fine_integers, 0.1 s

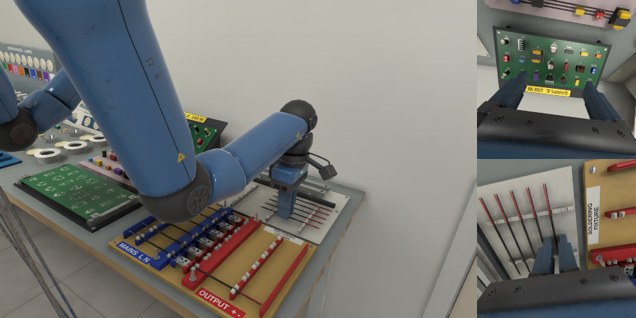R 518 -256 830, 0 0 -100, -100 -4 0, 13. L 551 239 985, 50 3 -87, -1 100 3, 94. Base. Camera -61 -505 1223, 76 51 -40, 58 -82 5
51816,-25621,83033,22681,-21724,15,1335,55093,23912,98550,-38,26182,379,9400,0,0,0

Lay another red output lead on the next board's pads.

51838,-25624,82612,22679,-21733,27,1335,55078,23938,98567,-38,26183,378,9400,-9,-1,-2
